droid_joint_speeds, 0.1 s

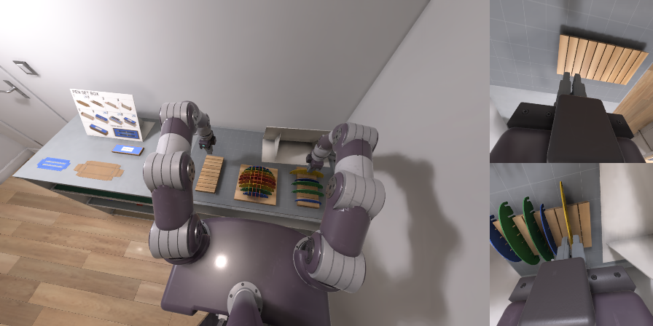R joints 11 56 19 72 -1 33 -100, 525 -279 89, 0 -1 -100, 100 -1 0, 9. L joints 11 49 24 68 -1 39 -101, 535 286 136, 1 1 -100, -100 1 -1, 8. Torso joints 883. Base. Camera 14 10 866, 54 8 -84, 15 -99 0

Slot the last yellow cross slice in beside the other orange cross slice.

[0.00, 0.02, 0.00, -0.02, 0.00, 0.01, 0.00, 0.90, 0.00, 0.00, 0.00, 0.00, 0.00, 0.00, 0.00, 0.90, 0.000, 0.000, 0.000, 0.00]
